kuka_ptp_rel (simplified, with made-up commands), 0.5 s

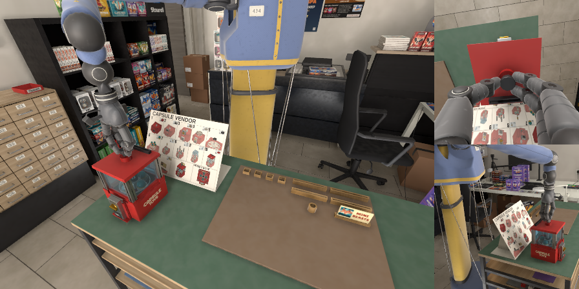R joints 102 67 -121 101 -70 0 -112, 678 -563 265, 0 -1 -100, -57 -82 1, 20, tips 0 -22 176, 15 21 178, -15 19 177. Torso joints 941. Base. Camera 1244 -208 650, -84 -4 -55, -3 100 -2

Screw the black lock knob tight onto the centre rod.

PTP_REL {A1 -0.63, A2 0.16, A3 2.00, A4 -0.57, A5 -1.79, A6 0.85, A7 37.71}
GRIP(4.4)
SET_torso({t1 -7.9})
